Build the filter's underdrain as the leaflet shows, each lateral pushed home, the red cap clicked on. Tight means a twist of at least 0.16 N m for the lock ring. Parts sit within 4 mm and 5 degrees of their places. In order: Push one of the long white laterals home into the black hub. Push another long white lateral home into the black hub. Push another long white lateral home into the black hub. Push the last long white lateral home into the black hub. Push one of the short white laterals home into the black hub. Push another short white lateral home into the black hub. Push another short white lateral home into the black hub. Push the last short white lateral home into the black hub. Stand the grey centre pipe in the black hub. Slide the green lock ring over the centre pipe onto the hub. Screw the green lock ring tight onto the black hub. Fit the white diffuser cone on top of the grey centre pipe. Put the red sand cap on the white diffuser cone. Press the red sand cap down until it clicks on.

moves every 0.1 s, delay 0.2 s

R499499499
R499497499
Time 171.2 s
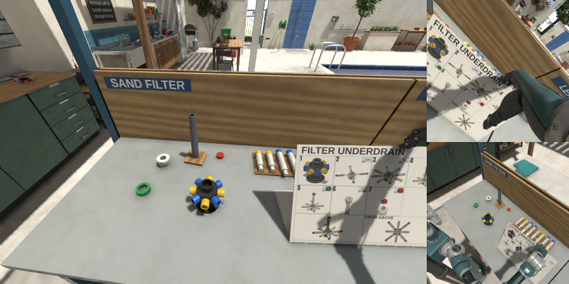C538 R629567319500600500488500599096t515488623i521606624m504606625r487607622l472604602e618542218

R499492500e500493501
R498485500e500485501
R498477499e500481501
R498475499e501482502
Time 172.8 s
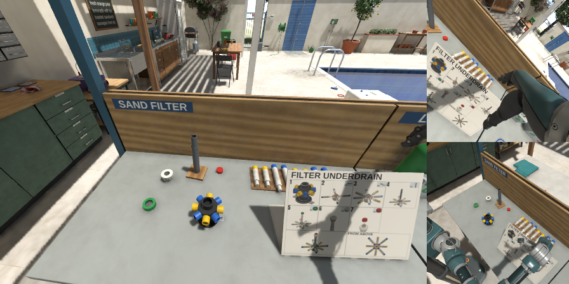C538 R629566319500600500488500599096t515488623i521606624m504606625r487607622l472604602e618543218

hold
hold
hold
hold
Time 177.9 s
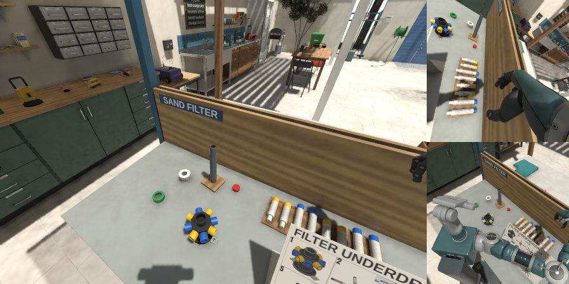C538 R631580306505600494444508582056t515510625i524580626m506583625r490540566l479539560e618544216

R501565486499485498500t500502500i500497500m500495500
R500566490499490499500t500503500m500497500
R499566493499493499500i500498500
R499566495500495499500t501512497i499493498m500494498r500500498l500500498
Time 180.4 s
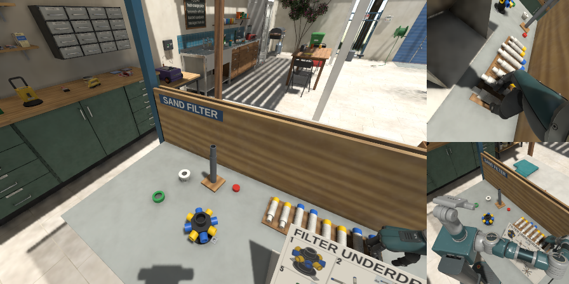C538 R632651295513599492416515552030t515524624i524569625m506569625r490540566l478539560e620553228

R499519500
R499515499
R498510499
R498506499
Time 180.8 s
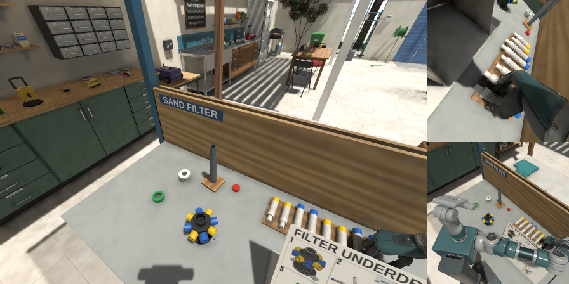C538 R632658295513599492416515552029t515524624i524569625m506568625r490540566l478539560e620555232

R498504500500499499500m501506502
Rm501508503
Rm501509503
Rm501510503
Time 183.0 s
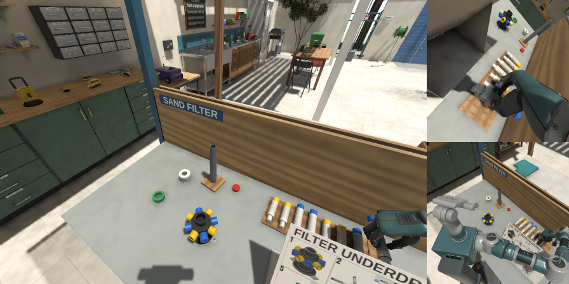C538 R621631300514599496409514538018t515530624i523563625m506563625r491540558l479540553e619551223

R434481520502476502500r499501499l500501499
R433486520502476502500
R432492518502475503500
R431496516501475503500m499487494r500502499
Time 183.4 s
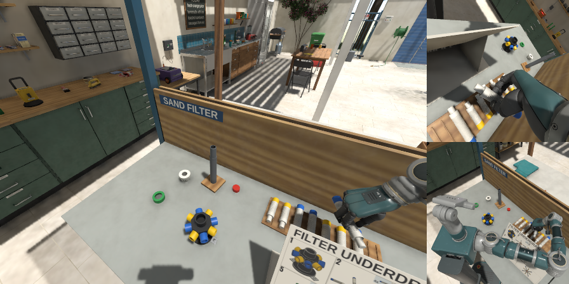C538 R597620309513599503401512509018t515530624i524563625m506563625r490541557l479541552e620553230

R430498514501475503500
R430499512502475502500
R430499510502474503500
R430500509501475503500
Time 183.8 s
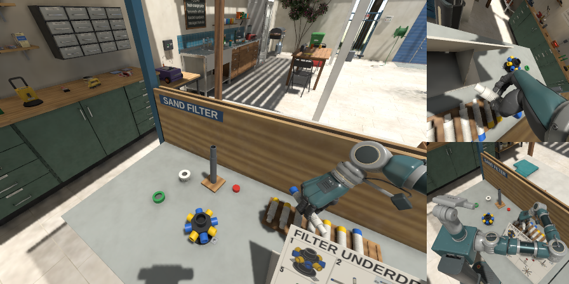C538 R570618317507599508404509474018t515530624i524563625m506563625r490543556l478541551e619557249

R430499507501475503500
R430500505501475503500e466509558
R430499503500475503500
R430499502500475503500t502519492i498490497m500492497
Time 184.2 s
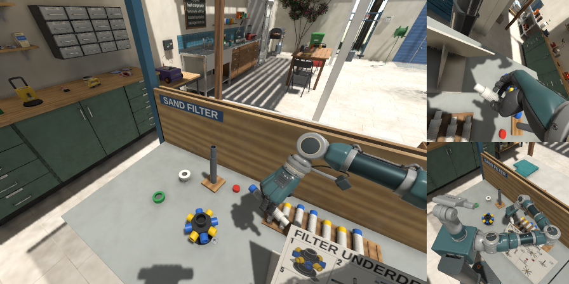C538 R541618322500599512419507442018t515530624i524563625m506563624r490543556l478541551e611562273

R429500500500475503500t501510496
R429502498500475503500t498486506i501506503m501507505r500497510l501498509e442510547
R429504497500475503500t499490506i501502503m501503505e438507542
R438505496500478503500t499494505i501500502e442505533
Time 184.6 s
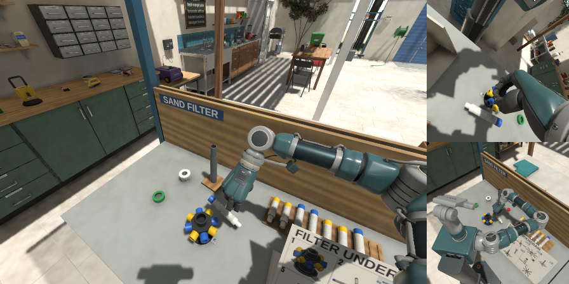C538 R513617324493599510444504417000t516548619i522556623m506553621r490543556l478541551e593565295

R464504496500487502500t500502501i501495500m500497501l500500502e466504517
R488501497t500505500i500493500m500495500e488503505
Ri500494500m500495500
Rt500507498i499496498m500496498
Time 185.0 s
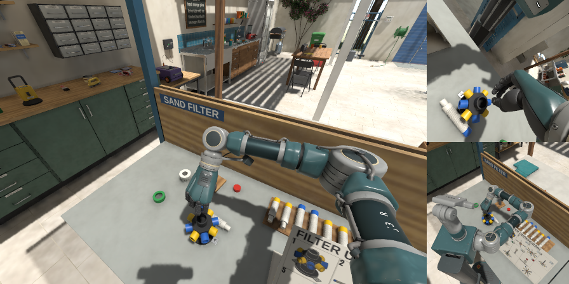C538 R490619323487599507470502405002t515540625i524557626m507556626r490540566l479539560e572567309

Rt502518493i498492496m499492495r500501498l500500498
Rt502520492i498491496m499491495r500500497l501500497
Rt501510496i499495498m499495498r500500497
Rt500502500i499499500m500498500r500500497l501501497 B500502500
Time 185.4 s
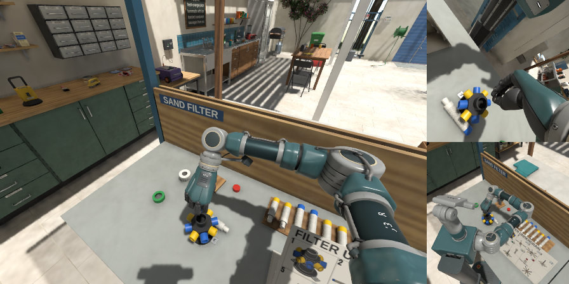C538 R489619323486599507470502405000t515544624i523552625m507552625r490540565l479539559e571568309

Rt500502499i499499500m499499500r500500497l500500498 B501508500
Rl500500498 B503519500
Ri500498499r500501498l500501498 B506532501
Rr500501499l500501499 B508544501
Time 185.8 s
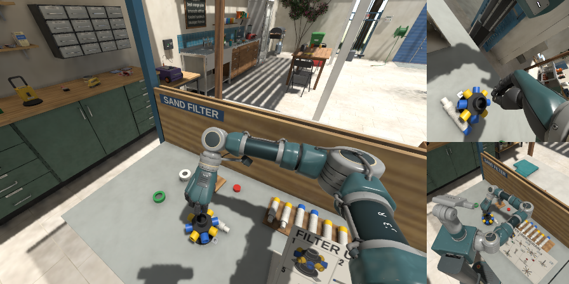C538 R489619323486599507470502405000t515544624i524553626m506552625r490540561l479540556e571568309

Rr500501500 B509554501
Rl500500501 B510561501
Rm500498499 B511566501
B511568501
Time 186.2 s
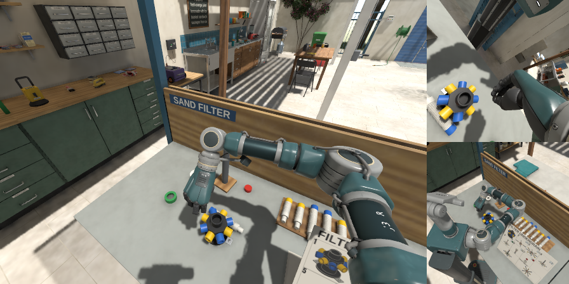C538 R488619323486599507470502405000t515544624i524552625m506552625r490541560l479541554e570568309

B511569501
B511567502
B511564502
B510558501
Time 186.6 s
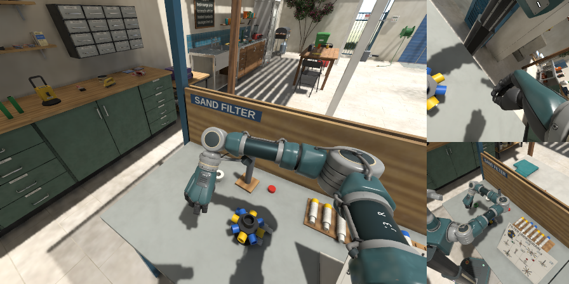C538 R489619323487599507470502405000t515544624i524552625m506552625r490541560l478541555e571568309

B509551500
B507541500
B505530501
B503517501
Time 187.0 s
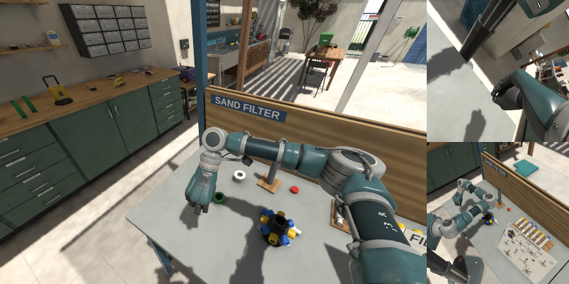C538 R490619323487599507470502405000t515544624i524552625m506552625r490541560l478541555e573568309

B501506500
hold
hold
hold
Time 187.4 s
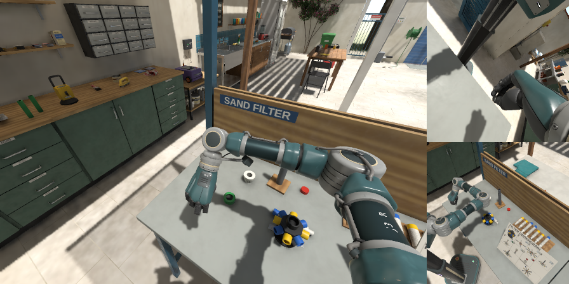C538 R490619323487599507470502405000t515544624i524552625m506552625r490541560l478541555e573568309

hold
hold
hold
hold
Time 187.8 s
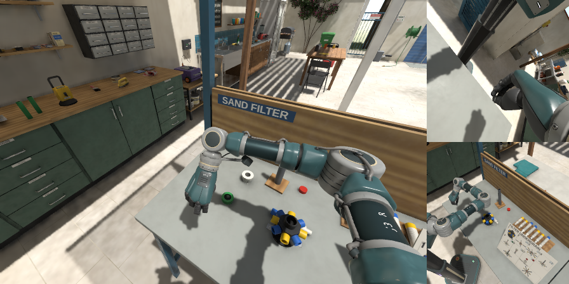C538 R489619323486599507470502405000t515544624i524552625m506552625r490541560l478541555e571568309

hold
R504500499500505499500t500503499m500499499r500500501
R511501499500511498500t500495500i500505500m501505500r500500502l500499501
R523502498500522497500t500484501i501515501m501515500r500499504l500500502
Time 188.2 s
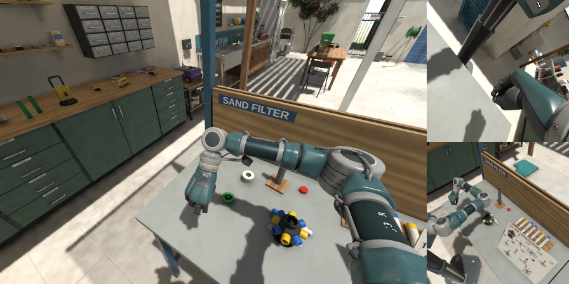C538 R490619323487599507470502405000t515544624i524552625m506552625r490541560l478541555e572568309

R533502498499531497500t500479501i501516501m500518501r500499505l500500502
R543503499498540496500t500483500i499515500m500515500r500499503l500500502e553494465
R548504500497546495500r500500502l501499503e557491456
R551504500497550495500e554490450
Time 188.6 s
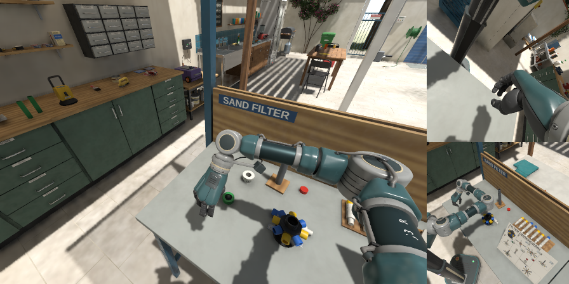C538 R498620323492599509445503417019t515531625i525565626m506565625r490540564l478540557e583568302

R551504500496550496500i500501500e549492446
R552504500495550497500e542489445
R552504501494550497500
R553503501494550498500
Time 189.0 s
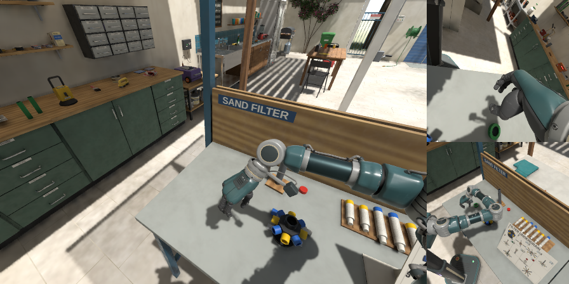C538 R519622323503600506405505469035t515522624i523573625m506572625r491540566l479539559e604564283

R553504501494550499500
R554506501494550501500
R554507501494550502500
R554509501494550502500
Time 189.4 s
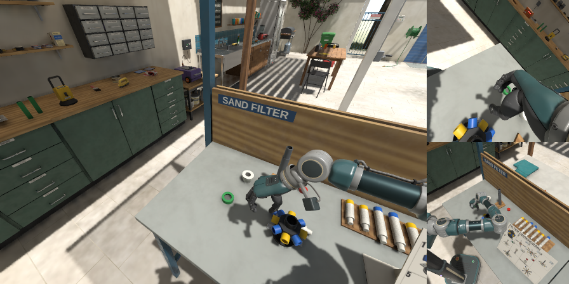C538 R541624323505600494407507537036t515522624i524572626m506572625r491540566l479539559e616560261

R554511500495550503500
R554515499496550504500
R554518499497550504500
R551524499498547504500
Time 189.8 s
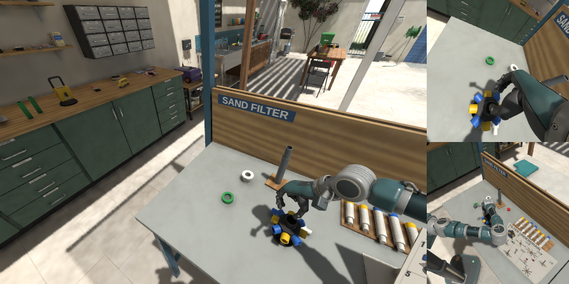C538 R563627323494599486453509588036t515522624i524572626m506572625r491540566l479539560e620556242

R546530499499543504500e501500489
R536535499499534504500
R525536500500525503500
R513533499500514501500
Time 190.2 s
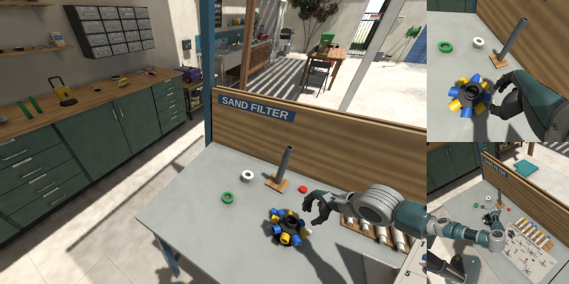C538 R584637323479598492515511598036t515522624i524572626m506572625r491540566l479539560e620553233

R505525500500507500500
R501514499
R500505499
hold
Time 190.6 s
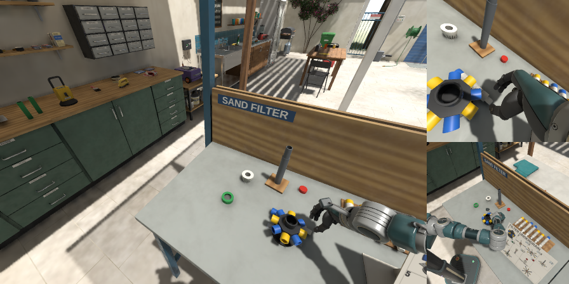C538 R591650323475597497538512592036t515522624i524572626m506572625r491540566l479539560e620555237

hold
hold
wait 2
R498507500
R498514501
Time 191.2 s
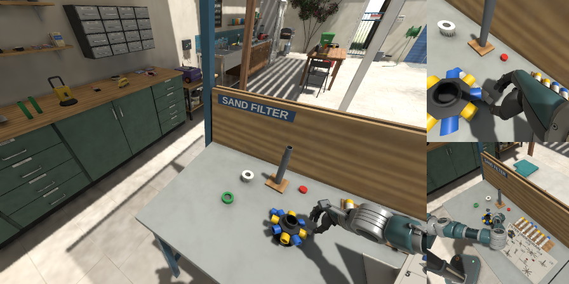C538 R591651323475597497538512592036t515522624i524572626m506572625r491540566l479539560e620555238

R498519502
R497518502
R496517500501500499500
R495515498
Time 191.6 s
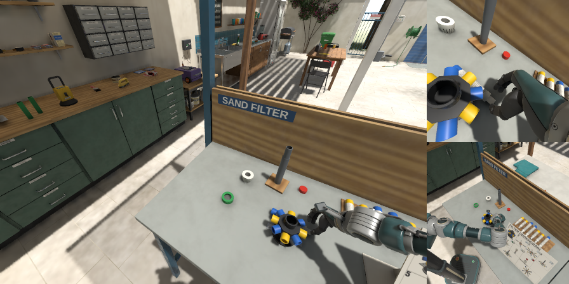C538 R591657324475597497538512592036t515522624i524572626m506572625r491540566l479539560e620557241

R496511498
R497508498
R498504499
hold
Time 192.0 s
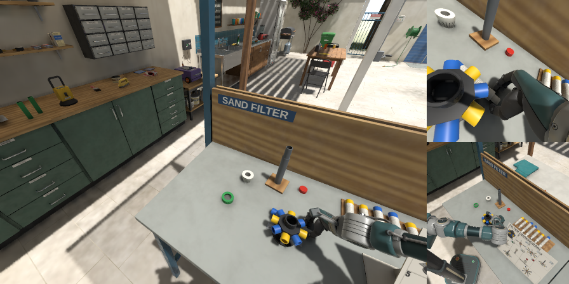C538 R590663324476597498538511592036t515522624i524572626m506572625r491540566l479539560e620559245

hold
Rt500502501i500497500m500498501
Rt500504501i500494500m500496501
Rt500505500
R499501498t500506500i500494500m500495500
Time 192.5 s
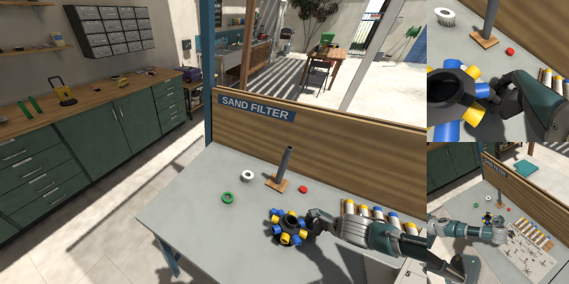C538 R589663324476597498538511592033t515522625i524571626m506571625r491540566l479539560e619559246

Rt500506500i500494500m500495500
Rt500502500i500497500m500495500
Rt500500499i500500499m500496500
Rm500495500
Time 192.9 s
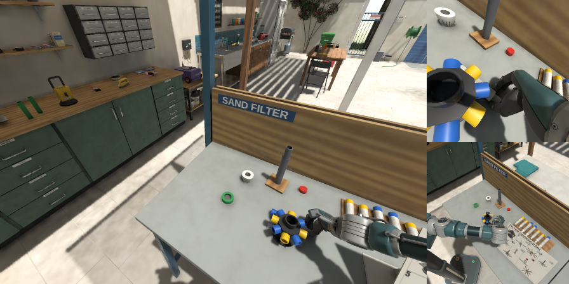C538 R589663324476597498538511592022t515527625i524565626m506565625r491540566l479539560e619559246

Rm500496500
Rm500496500
Ri500501500m500496500
Rm500496500
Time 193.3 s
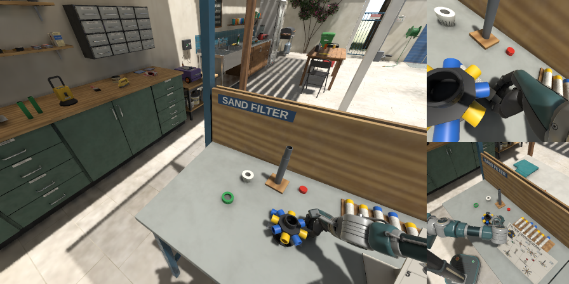C538 R589664324476597498538511592021t515527624i524566625m506559625r491540566l479539560e619559246

Rm500496500
Rt500503500i500499500m500500499
Rt501509498i499496499m500498498r500500498l500500499
Rt501515497i499494499m499496498r500500497l500500497
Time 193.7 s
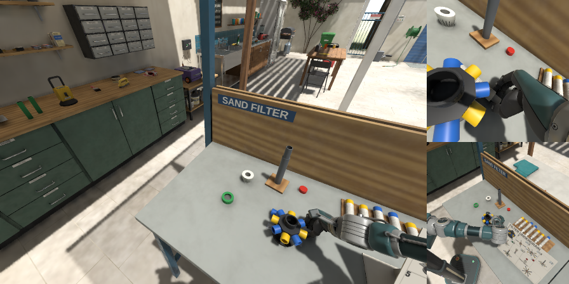C538 R589664324476597498538511592020t515526624i524567625m507555625r491540566l479539560e619559246

R500499500500501500500t501514496i499494498m499494497
R503499503500503500500i499493498m499493497r500500497l501500497
R507499508500506500500m500492497r500500497
R511499512500509500500l501501498
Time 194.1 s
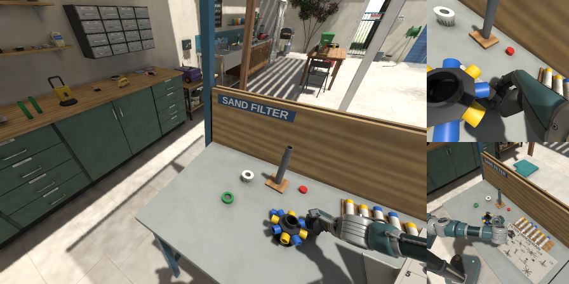C538 R590664324476597498539512591016t515530624i523565625m506556625r491540563l479539557e619559246

R514499515500512500500r499500497l500500498
R514500515500513500500
R515500515500512500500t501513497r500501497l500500498
R514499515500512500500
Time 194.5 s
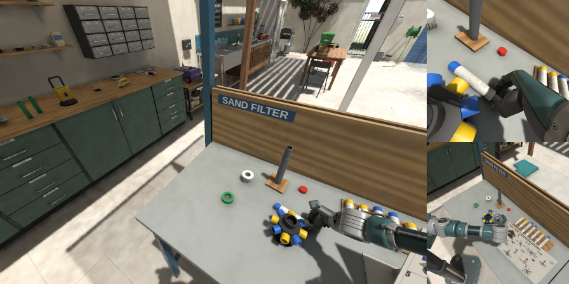C538 R595663330475597501551512585016t515529624i523565625m507556625r490540560l479540554e619560249

R513499514500511499500
R509499510500508499500t501514496i500495499r499501498l500501499
R505499505500505499500
R502499501
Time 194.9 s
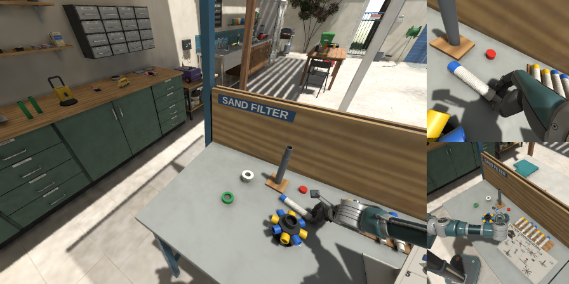C538 R601664336476597505564512576016t515529624i523564625m507555625r491541558l479540552e618562252

Rr500502499l500501499
hold
R499500499
hold
hold
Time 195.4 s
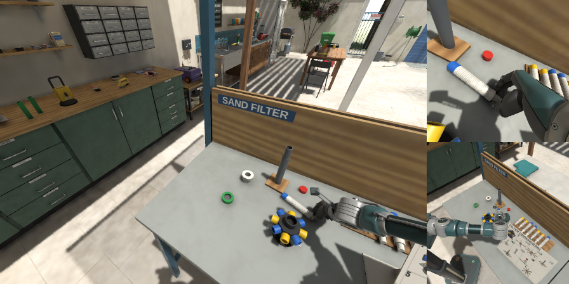C538 R602664337476597506566512574016t515529624i524564625m507555625r490543556l478542551e618562254

hold
hold
hold
R500500499
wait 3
Rt501507498i499497499m499496498
Rt499500500i500499500m500499500
Rt500499500i500501500m500501500
Rt500499500i500502500m500502500
Rt500499500i500503500m500503500
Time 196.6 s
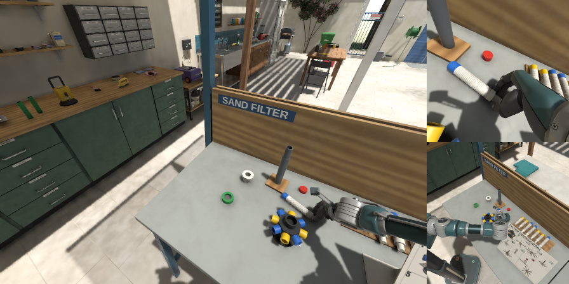C538 R602664337477597506566512574018t515527624i524564625m507555625r490543556l478542551e618562254

Rt500498499i500504500m500504500
Rt500492500i500509501m500515501r500498504l500499503
Rt500493500m500521500r500499504
Rt500497500i500504500m500521500r500498507l501498506
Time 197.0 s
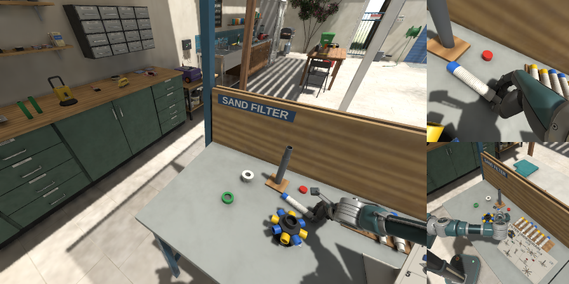C538 R602664337477597506566512574023t515525624i524568625m506558624r490543556l478542551e618562254

Ri500499500m500517501l500499503
Ri500499500r500500503l500500503
Rm499508502r500500502l500500502
R501496499m499506503r500500502
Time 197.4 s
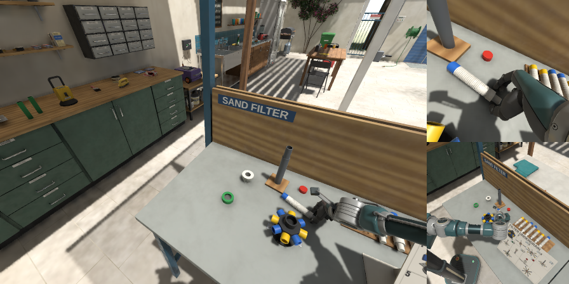C538 R602663337477597506566512574040t515520624i524573626m506577623r490541563l478540556e618562254

R503486498m500504503
R503473499500495500500m500501503r500500502l501500501
R499461500501487499500m500494500
R497460501501478499500m500492499
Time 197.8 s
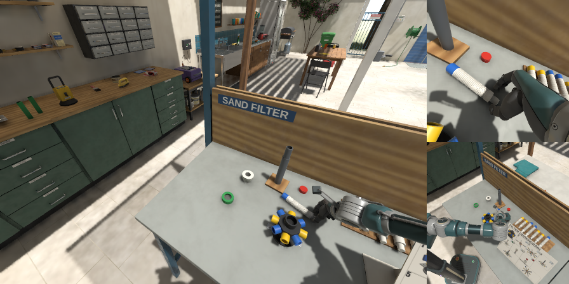C538 R603660336477597505566512574042t515521624i524573626m506582626r490541565l478540558e618561252

R495469503500471498500l500499501
R496480504500469498500
R495487504501469497500m500498500
R496491503501470498500
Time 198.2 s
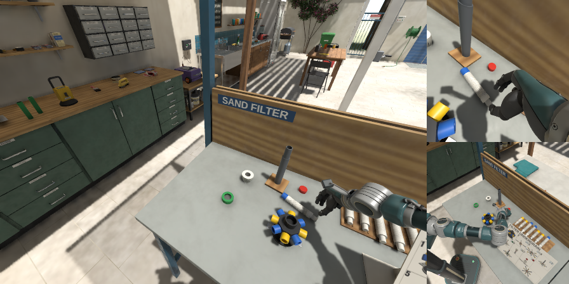C538 R602647338478598498539511591038t515521624i524573626m506575625r490541566l479539560e620558245

R495493502501470498500
R495494502502469498500
R494494502502468498500
R494495502502465498500
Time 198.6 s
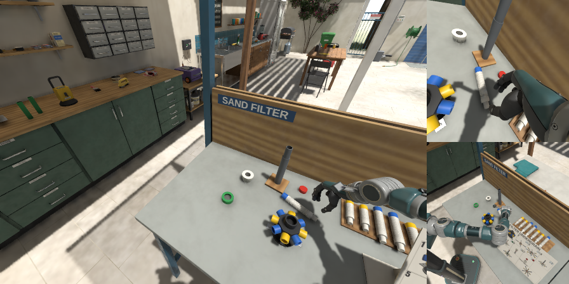C538 R601643339483598491499509600037t515521624i524573626m506573625r490541566l479539560e620557245

R493497502503461498500
R493498503504456498500e494505527
R493498503504453498500e492504533
R492498504505451499500
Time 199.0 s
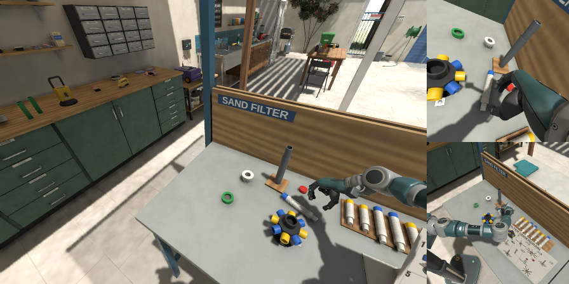C538 R600642340492599488451507587037t515521624i524573626m506573625r490541566l479539560e619559250

R492500503505450500500
R493502502504450500500
R494503502504450501500
R494506502504450502500
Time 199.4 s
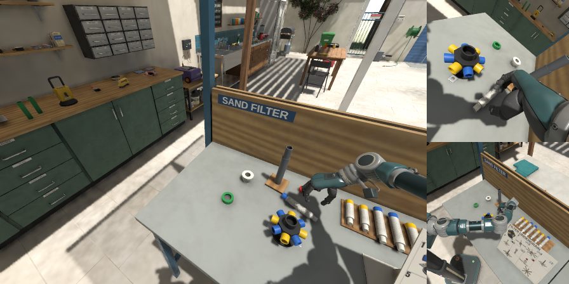C538 R597642342501600491407504537037t515521624i524573626m506573625r490541566l479539560e615561263

R494509502504451502500e471511545
R495512502503455502500e469512540
R496514502502462502500e469514536
R496517500501472501500
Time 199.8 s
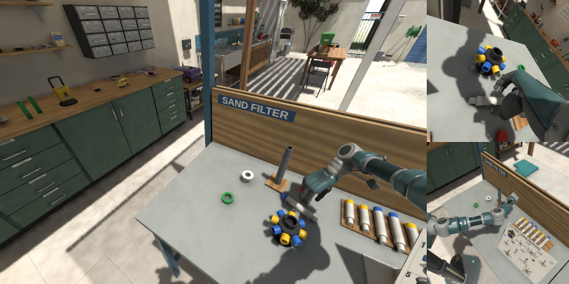C538 R595645343502600498405501470037t515521624i524573626m506573625r490541566l479539560e606566279

R497518499501483501500
R499514498501492500500
R500508498500497500500
hold
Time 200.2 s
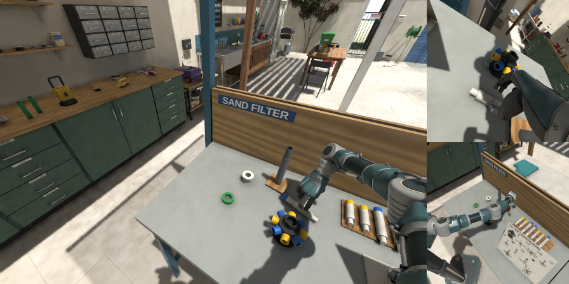C538 R595653344500600500421500439037t515521624i524573626m506573625r490541566l479539560e597571290

hold
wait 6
R498498498
hold
hold
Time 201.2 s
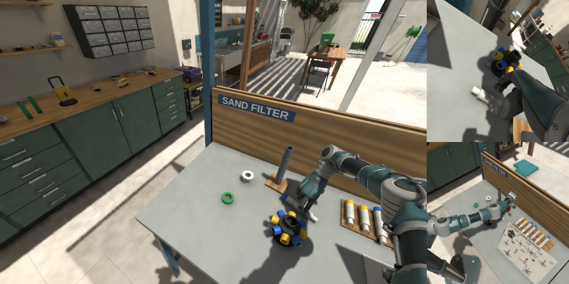C538 R595654344500600500421500438037t515521624i524573626m506573625r490541566l479539560e595573291

hold
R497505497t500504501i500496500m500496500
R496512497501499499500t500503500i500497499m500498499r500500499l500500499
R496518497t500501500i500497500m500498500
R497518498t500502500i500498500m500499500
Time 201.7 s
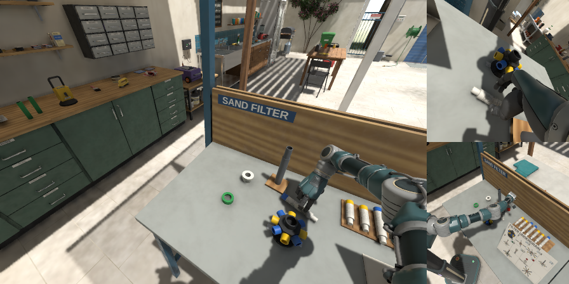C538 R594654344500600500421500438036t515521624i524572626m506572625r490541566l479539560e595573291

R498515498t501507499i499496500m500496500r500500499l501501499
R499511498t500502500i500499500m500499500r500500501l501500501
Rt500499500i500501500
Rl500500501
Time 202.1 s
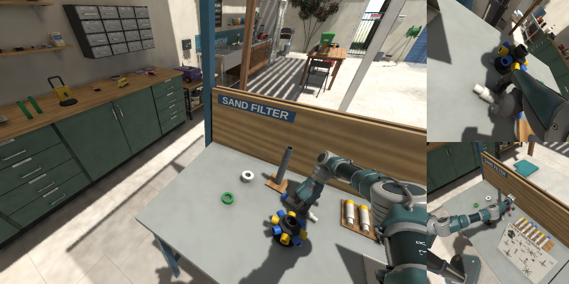C538 R594662344500600500422501437028t515525624i524568625m506569625r490541565l479539559e592577292

hold
hold
R499499498t500505500i500495500m500495500
hold
Ri500495500m500495500
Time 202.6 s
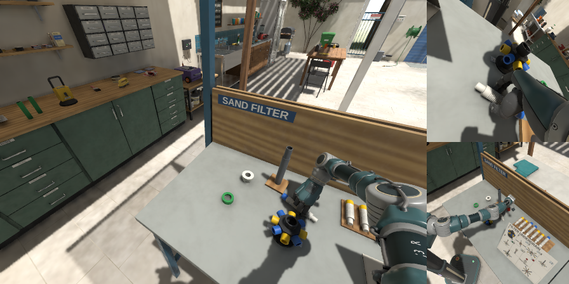C538 R594663344501600500422501437030t515524624i524569625m506569625r490541566l479539560e591578293

Rt500505499i500498499m500498499r500500499
Rt501516495i499493498m500494497r500500497l500500498
Rt503526491i498488496m500489495
R498494498t503528490i498487496m500487495r500500497l501500497
R497485498i498485495m499486494r500500497
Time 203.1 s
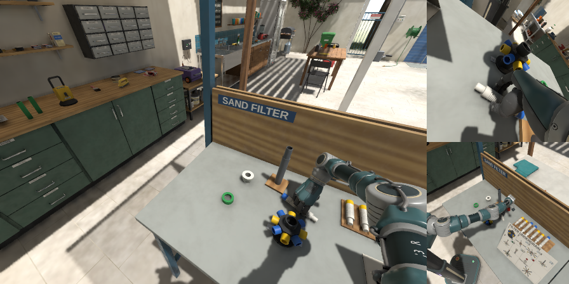C538 R594663344501600501422501438023t515527624i524566625m506566625r490541565l479539559e591578293

R495472499501502501500r500500497l501501497
R489459500501505501500r500500497e518475490
R478454502502511502500r500500497l500500498
R464460505504517503500m500487495l500500498
